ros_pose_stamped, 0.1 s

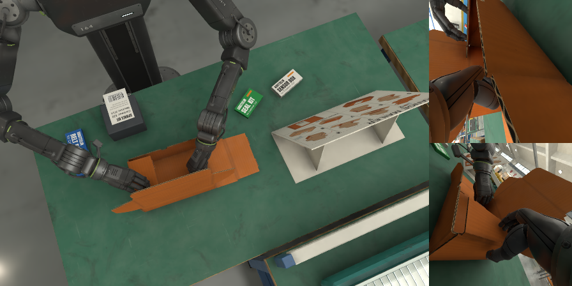R 528 -102 883, 37 23 -90, 48 78 39, 56, tips 13 5 104, 17 74 105, 4 73 105, -11 74 102, -22 74 92. L 561 97 815, 52 13 -84, -25 97 0, 0, tips 13 -31 104, 17 -40 103, 4 -41 103, -10 -42 100, -23 -47 91. Base. Camera 801 36 1927, -28 12 -95, 38 93 0
right_pose: {position: {x: 0.5281, y: -0.1024, z: 0.8834}, orientation: {x: 0.286, y: 0.932, z: 0.166, w: 0.148}}
right_gripper: {position: 0.0564}
right_thumb: {thumb_x: 0.0131, thumb_y: 0.0046, thumb_z: 0.1045}
right_index: {index_x: 0.0174, index_y: 0.0743, index_z: 0.1051}
right_middle: {middle_x: 0.0036, middle_y: 0.0729, middle_z: 0.1050}
right_ring: {ring_x: -0.0105, ring_y: 0.0737, ring_z: 0.1023}
right_little: {little_x: -0.0224, little_y: 0.0736, little_z: 0.0921}
left_pose: {position: {x: 0.5611, y: 0.0967, z: 0.8152}, orientation: {x: -0.123, y: 0.952, z: 0.035, w: 0.280}}
left_gripper: {position: 0.0000}
left_thumb: {thumb_x: 0.0134, thumb_y: -0.0308, thumb_z: 0.1036}
left_index: {index_x: 0.0165, index_y: -0.0401, index_z: 0.1033}
left_middle: {middle_x: 0.0042, middle_y: -0.0410, middle_z: 0.1030}
left_ring: {ring_x: -0.0100, ring_y: -0.0418, ring_z: 0.1004}
left_little: {little_x: -0.0225, little_y: -0.0471, little_z: 0.0913}
base: {forward: 0.0000, left: 0.0000, turn_left: 0.000}

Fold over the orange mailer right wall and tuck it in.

right_pose: {position: {x: 0.5327, y: -0.1023, z: 0.8806}, orientation: {x: 0.219, y: 0.950, z: 0.161, w: 0.157}}
right_gripper: {position: 0.0559}
right_thumb: {thumb_x: 0.0131, thumb_y: 0.0056, thumb_z: 0.1044}
right_index: {index_x: 0.0180, index_y: 0.0743, index_z: 0.1051}
right_middle: {middle_x: 0.0026, middle_y: 0.0731, middle_z: 0.1052}
right_ring: {ring_x: -0.0105, ring_y: 0.0731, ring_z: 0.1023}
right_little: {little_x: -0.0226, little_y: 0.0754, little_z: 0.0914}
left_pose: {position: {x: 0.5609, y: 0.0982, z: 0.7991}, orientation: {x: -0.121, y: 0.954, z: 0.039, w: 0.273}}
left_thumb: {thumb_x: 0.0169, thumb_y: -0.0585, thumb_z: 0.0894}
left_index: {index_x: 0.0166, index_y: -0.0289, index_z: 0.0970}
left_middle: {middle_x: 0.0042, middle_y: -0.0372, middle_z: 0.1008}
left_ring: {ring_x: -0.0100, ring_y: -0.0416, ring_z: 0.1003}
left_little: {little_x: -0.0226, little_y: -0.0471, little_z: 0.0912}
base: {forward: 0.0000, left: -0.0001, turn_left: 0.000}
